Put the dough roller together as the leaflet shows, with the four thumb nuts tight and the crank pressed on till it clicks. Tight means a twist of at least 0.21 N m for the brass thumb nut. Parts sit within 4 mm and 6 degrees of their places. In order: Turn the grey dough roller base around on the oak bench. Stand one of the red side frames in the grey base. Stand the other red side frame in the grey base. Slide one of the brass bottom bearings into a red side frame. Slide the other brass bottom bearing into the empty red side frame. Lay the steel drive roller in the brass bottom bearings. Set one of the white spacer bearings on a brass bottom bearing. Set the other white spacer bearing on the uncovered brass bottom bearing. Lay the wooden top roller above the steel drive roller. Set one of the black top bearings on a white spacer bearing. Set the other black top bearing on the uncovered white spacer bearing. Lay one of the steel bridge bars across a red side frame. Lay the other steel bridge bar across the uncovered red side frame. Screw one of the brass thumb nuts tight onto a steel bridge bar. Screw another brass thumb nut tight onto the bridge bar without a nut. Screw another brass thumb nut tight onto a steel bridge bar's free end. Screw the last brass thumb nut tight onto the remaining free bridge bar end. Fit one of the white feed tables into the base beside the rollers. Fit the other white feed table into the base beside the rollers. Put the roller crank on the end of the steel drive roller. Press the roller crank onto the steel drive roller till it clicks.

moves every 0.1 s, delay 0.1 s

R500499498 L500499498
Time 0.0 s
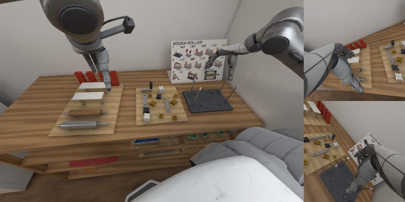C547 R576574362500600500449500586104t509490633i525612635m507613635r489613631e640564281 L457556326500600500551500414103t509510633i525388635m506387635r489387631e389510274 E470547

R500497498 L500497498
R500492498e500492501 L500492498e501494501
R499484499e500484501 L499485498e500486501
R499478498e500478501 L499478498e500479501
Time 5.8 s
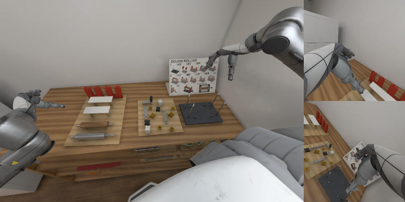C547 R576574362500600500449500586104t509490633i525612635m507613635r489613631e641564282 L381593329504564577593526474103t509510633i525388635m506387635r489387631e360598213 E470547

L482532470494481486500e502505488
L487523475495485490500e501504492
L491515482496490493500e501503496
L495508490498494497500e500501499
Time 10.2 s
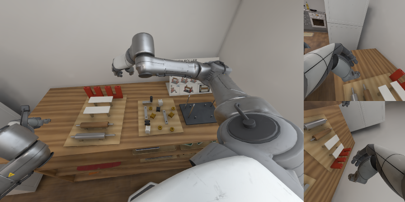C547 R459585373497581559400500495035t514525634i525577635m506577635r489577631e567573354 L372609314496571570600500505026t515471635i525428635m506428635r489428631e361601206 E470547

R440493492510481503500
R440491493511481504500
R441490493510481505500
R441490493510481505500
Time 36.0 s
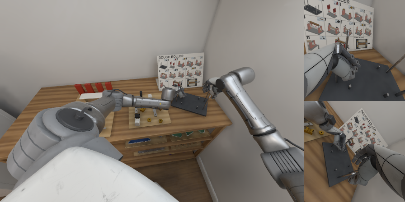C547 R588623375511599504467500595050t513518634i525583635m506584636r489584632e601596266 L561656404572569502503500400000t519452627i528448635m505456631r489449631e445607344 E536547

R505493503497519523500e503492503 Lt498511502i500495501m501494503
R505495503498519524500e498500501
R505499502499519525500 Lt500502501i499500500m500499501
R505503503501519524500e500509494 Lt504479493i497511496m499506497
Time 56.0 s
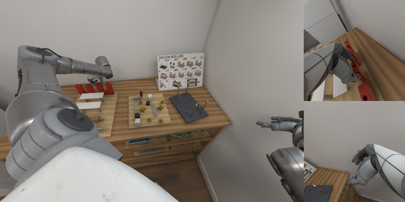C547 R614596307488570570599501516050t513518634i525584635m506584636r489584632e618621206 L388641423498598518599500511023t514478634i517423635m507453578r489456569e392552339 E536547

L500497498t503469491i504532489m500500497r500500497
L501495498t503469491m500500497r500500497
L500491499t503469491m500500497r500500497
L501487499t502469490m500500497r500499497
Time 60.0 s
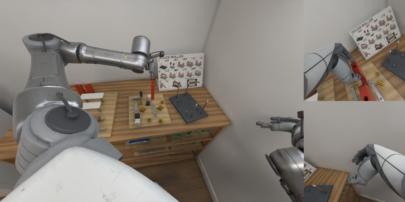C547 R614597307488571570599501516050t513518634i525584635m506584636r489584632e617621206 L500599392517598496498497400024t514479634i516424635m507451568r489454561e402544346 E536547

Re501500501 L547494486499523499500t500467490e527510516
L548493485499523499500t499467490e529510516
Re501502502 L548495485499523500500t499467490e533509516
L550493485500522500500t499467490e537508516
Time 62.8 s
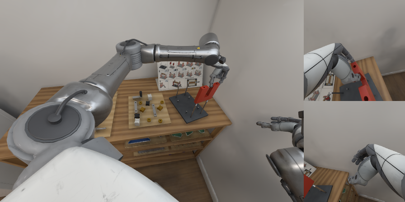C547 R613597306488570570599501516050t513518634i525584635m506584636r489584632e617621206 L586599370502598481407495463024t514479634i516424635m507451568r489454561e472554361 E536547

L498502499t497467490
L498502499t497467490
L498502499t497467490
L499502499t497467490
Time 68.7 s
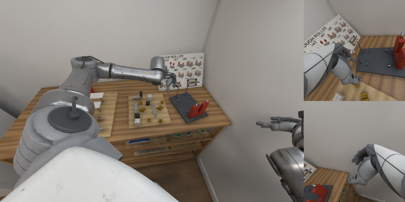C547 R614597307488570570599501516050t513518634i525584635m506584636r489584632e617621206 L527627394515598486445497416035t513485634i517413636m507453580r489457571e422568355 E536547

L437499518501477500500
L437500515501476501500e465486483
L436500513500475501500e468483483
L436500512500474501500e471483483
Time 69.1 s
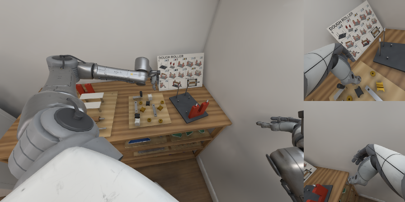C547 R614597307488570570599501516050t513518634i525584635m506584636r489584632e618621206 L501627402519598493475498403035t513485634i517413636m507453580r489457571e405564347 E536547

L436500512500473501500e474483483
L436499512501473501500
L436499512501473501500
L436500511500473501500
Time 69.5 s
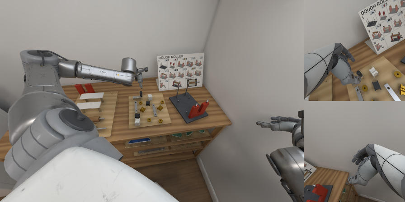C547 R614596307488570570599501516050t513518634i525584635m506584636r489584632e618621206 L475627407520598501513498401035t513485634i517413636m507453580r489457571e393555340 E536547

L436500512500473501500
L437500512500473502500
L437499512500473502500
L436500511500473502500
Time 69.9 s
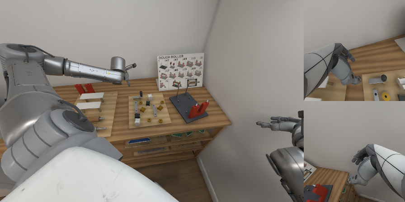C547 R614597307488570570599501516050t513518634i525584635m506584636r489584632e618621206 L445627413517598508554498416035t513485634i517413636m507453580r489457571e386547333 E536547

L436499512501473501500
L436500511500474501500e498492497
L438500510500475501500e499493498
L439500507500476502500
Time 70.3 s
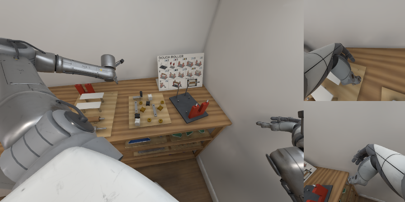C547 R614597307488570570599501516050t513518634i525584635m506584636r489584632e618621206 L422628418513598513578498437035t513485634i517413636m507453580r489457571e384543330 E536547

L440500504500478502500
L442501501500481501500
L443502499500483501500
L443501498500484501500
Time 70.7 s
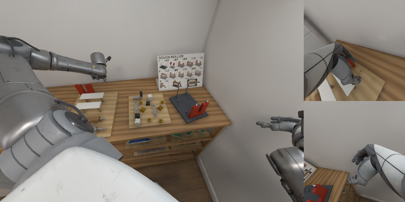C547 R614597307488571570599501516050t513518634i525584635m506584636r489584632e618621206 L397629420508598516593499463035t513485634i517413636m507453580r489457571e383540328 E536547

L443501498500484501500
L444501498500484501500
L444501498500484501500
L444501498500484501500
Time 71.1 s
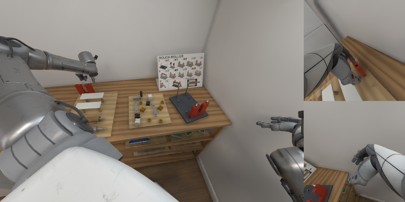C547 R614597307488570570599501516050t513518634i525584635m506584636r489584632e618621206 L370630420503598517599499488035t513485634i517413636m507453580r489457571e382540327 E536547

L445501498500484501500
L452501498500486502500
L462501498500488501500
L479499498500493501500i500501500
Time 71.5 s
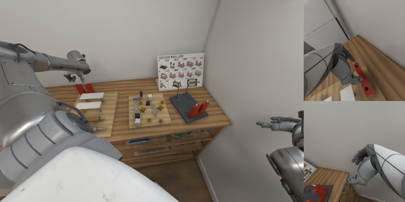C547 R614597307488571570599501516050t513518634i525584635m506584636r489584632e618621206 L352631419499599517600500506035t513485634i517413636m507453580r489457571e382545328 E536547

L493498498
L500498498
hold
hold
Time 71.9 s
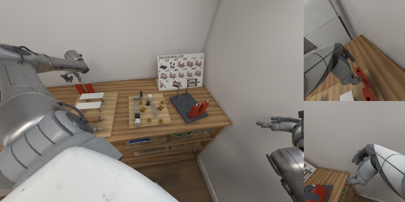C547 R614597307488571570599501516050t513518634i525584635m506584636r489584632e618621206 L348631419498599517599501510035t513485634i517414636m507453580r489457571e383547329 E536547

hold
L501499499
hold
L502498499
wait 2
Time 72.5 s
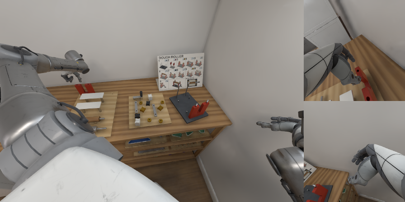C547 R614597307488571570599501516050t513518634i525584635m506584636r489584632e618621206 L349631419498599517599501510035t513485634i517414636m507453580r489457571e383547329 E536547

hold
L500507497
L500514496
L500519496
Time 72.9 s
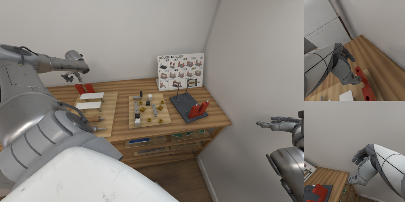C547 R614597307488571570599501516050t513518634i525584635m506584636r489584632e618621206 L349632419498599517599501510035t513485634i517414636m507453580r489457571e383548330 E536547

L500517498501500499500
L501515498
L501511498
L500505498
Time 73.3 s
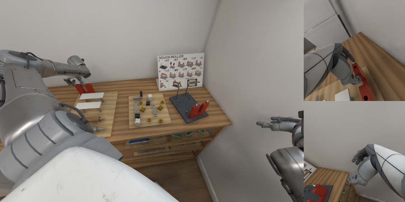C547 R614597307488571570599501516050t513518634i525584635m506584636r489584632e618621206 L349640419499598517599500510035t513485634i517414636m507453580r489457571e383553330 E536547

hold
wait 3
L501499498i500502500
L501500498t501497500i500505500
hold
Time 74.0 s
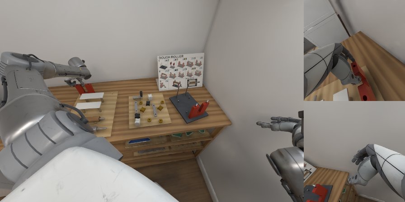C547 R614597307488571570599501516050t513518634i525584635m506584636r489584632e618621206 L349641419499598517599500510034t513485634i517415636m507453580r489457571e383554330 E536547

Lt501497500i500505500
Lt501497500i500505500
Li500505500
Lt501497501i499500500
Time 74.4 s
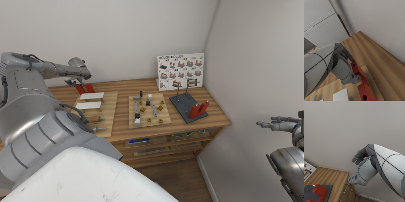C547 R614597307488571570599501516050t513518634i525584635m506584636r489584632e618621206 L349642419499598517599500510027t513480634i517421636m507453580r489457571e383554330 E536547

Lt501496500
Lt500499500i500503499
Lt501489498i502516497m500500498r500500499
Lt501478495i503527493m500500496r500500497
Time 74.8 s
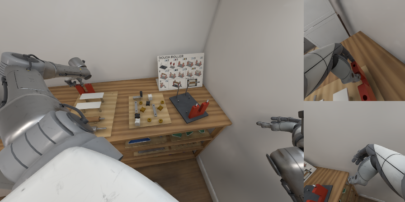C547 R614597307488571570599501516050t513518634i525584635m506584636r489584632e618621206 L349642419498598517599500510025t514479634i516421635m507453580r489457571e383554330 E536547

Lt502470491i504532489
L501497499t502470491m500500497r500500497
L501495499t503468491i506532490m500500497r500500497
L500491498t502469491m500500497r500500497
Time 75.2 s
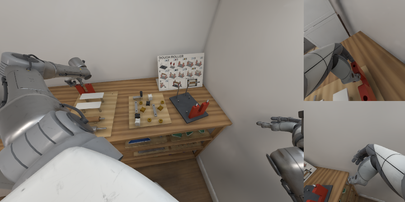C547 R614597307488571570599501516050t513518634i525584635m506584636r489584632e618621206 L349642419499598517599500510023t514478634i515424635m507453576r489457567e384554330 E536547

L500487498t502469491m500500497r500500497
L501481498t503468490m500500497r500499497
L502474498500502500500t503467490m500500497r500499497
L506467497500504500500t503467490i501530489m500500497
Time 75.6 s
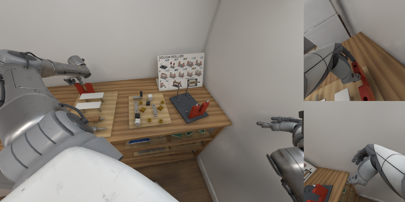C547 R614596306488571570599501516050t513518634i525584635m506584636r489584632e618621205 L349638418498598517599500511023t514479634i520425636m507453571r489456563e383552329 E536547

L512466497500505500500t504467490m500499497r500499498
L521468497500507499500t504467490
L529471498500509499500t504467490m500499499r500499499
L538472498500513499500t504467490r500499499
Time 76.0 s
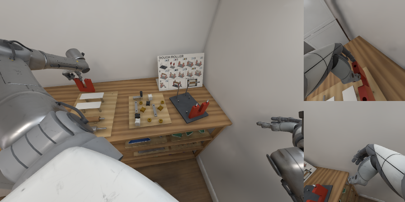C547 R614597307488571570599501516050t513518634i525584635m506584636r489584632e618621206 L355626418499598517600501502024t514479634i520425636m507452568r489455561e382542327 E536547

L545472498500515499500t505467490
L551473497500517498500t505467490
L556474497500519498500t505467490
L558475497500520498500
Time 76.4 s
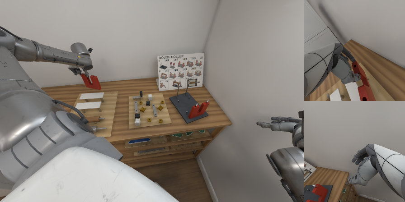C547 R614597307488571570599501516050t513518634i525584635m506584636r489584632e618621206 L377615418503598517597501477024t514479634i520425636m507452568r489454560e382528323 E536547

L558476497499520498500
L558478498499520498500
L554480499500519498500
L535487498500513498500
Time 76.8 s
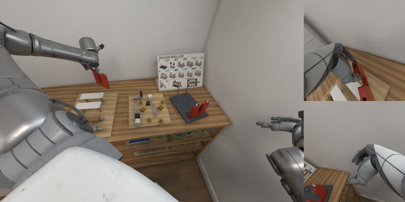C547 R614597307488571570599501516050t513518634i525584635m506584636r489584632e618621206 L398608418508599515589500454024t514479634i520425636m507452568r489454560e382524322 E536547

L514492498
hold
hold
hold
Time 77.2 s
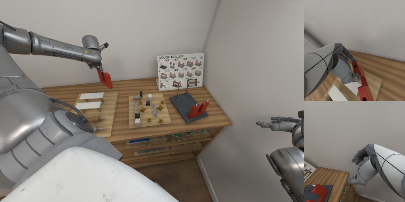C547 R614597307488571570599501516050t513518634i525584635m506584636r489584632e618621206 L404606418510598515585499447024t514479634i520425636m507452568r489454560e382523322 E536547

hold
Lt507467490i501530489
L501496497t508467490
Lt508467490
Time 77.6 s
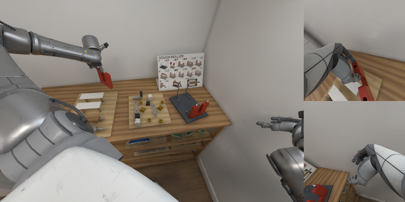C547 R614597307488571570599501516050t513518634i525584635m506584636r489584632e618621206 L404606418510598515585499447024t514479634i517425636m507452568r489454560e382523322 E536547

Lt508467490
Lt508467490i504529490
Lt508467490
L512494497499505499500t508467490
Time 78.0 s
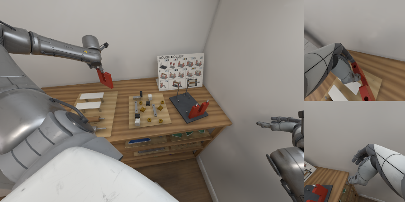C547 R614597307488571570599501516050t513518634i525584635m506584636r489584632e618621206 L404606418510598515585499447024t514479634i515424635m507452568r489454560e382523322 E536547

L534489497499513499500t508467490
L550486497500520499500
L555487498500522499500
L554490498499523499500
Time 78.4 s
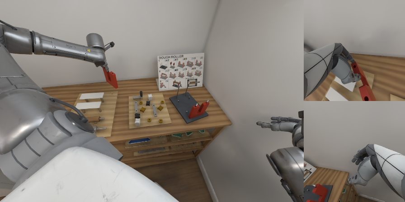C547 R614597307488571570599501516050t513518634i525584635m506584636r489584632e618621206 L418603418513598512573499432024t514479634i515424635m507452568r489454560e383524322 E536547

L553492498499524499500
L553493498499525498500e505516512
L553493498500524498500e507517514
L553493498500524499500
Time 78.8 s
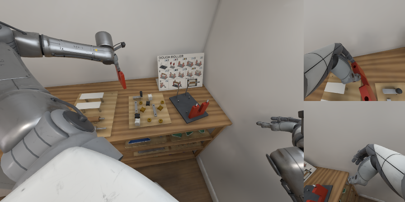C547 R614596307488571570599501516050t513518634i525584635m506584636r489584632e618621206 L440601418516598506546498411024t514479634i515424635m507452568r489454560e384529326 E536547

L553493497500524499500
L553493498499524499500
L553493498499524499500
L553493498499524499500
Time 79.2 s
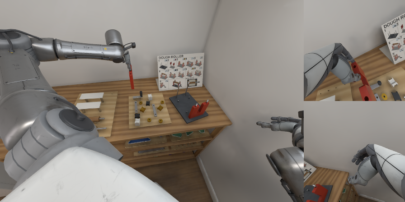C547 R614597307488571570599501516050t513518634i525584635m506584636r489584632e618621206 L462599418517598500514498401024t514479634i515424635m507452568r489454560e387538333 E536547

L553493498499524499500
L553492498500524499500
L553493497500524499500
L554493497500523499500
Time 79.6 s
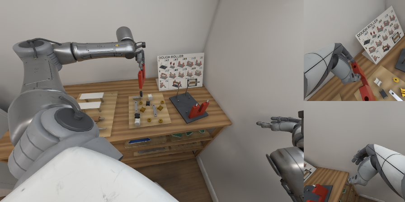C547 R614597306488571570599501516050t513518634i525584635m506584636r489584632e618621206 L483598418517598494479497402024t514479634i515424635m507452568r489454560e395547341 E536547

L555493498499523500500e539515525
L556493498499522500500e544514525
L557493498500521500500e546512523
L559494497500520500500
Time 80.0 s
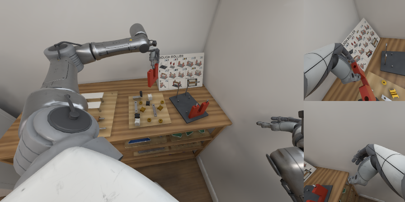C547 R614597306488571570599501516050t513518634i525584635m506584636r489584632e618621206 L506597418514598488449496414024t514479634i515424635m507452568r489454560e410554351 E536547

L560494497500520500500
L561493497500519500500
L561494497500518500500
L562494497500518500500
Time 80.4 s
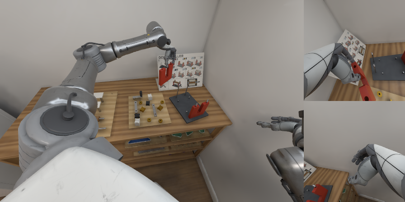C547 R614596306488571570599501516050t513518634i525584635m506584636r489584632e618621206 L530595417510598484427496432024t514479634i515424635m507452568r489454560e430558359 E536547

L561495497500518500500
L557497497500516500500
L549499497501514500500
L540501497501511500500
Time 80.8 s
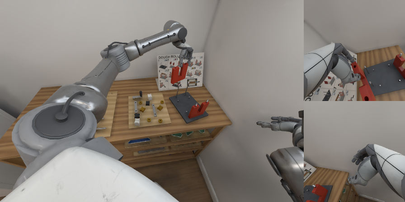C547 R613596306488571570599501516050t513518634i525584635m506584636r489584632e617621206 L557595417505598482411496454024t514479634i515424635m507452568r489454560e462558362 E536547

L529501498501509500500t505467490i505530490
L519501498500506500500t505467490
L509502498500503501500t505467490
L503501498t505467490
